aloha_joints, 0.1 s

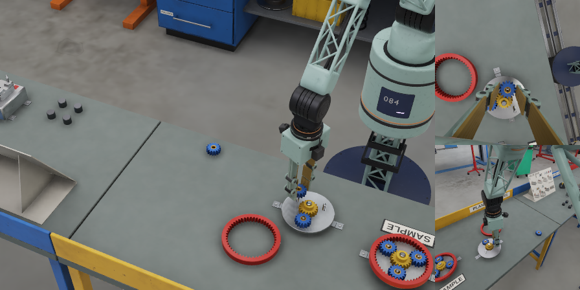R joints 13 42 104 0 34 -79, 774 -174 88, 0 0 -100, -91 42 0, 49. Torso joints 166. Camera 1998 112 1479, -65 -30 -70, -41 91 -1
[0.230, 0.725, 1.822, 0.001, 0.598, -1.370, 0.28, 0.166]

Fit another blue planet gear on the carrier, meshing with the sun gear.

[0.230, 0.730, 1.822, 0.001, 0.593, -1.370, 0.22, 0.166]
